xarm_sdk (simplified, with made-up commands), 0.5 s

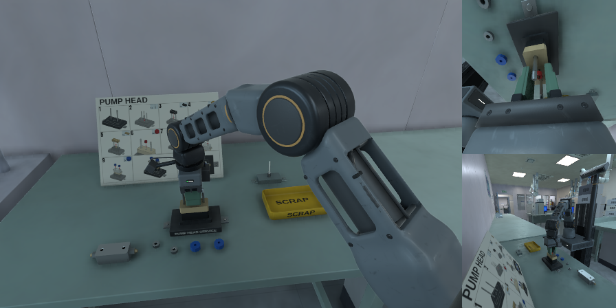R 485 336 93, 0 0 -100, 100 5 0, 22. Base. Camera -86 253 544, 87 -3 -49, -5 -100 -2
arm.set_servo_cartesian([484.6, 336.0, 93.1, 179.8, -0.3, 93.1])
arm.set_gripper_position(199)
base.move(0.0, 0.0, 0.0)

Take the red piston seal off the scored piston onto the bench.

arm.set_servo_cartesian([484.6, 336.2, 95.0, 179.8, -0.3, 93.1])
arm.set_gripper_position(0)
base.move(-0.1, 0.0, 0.0)
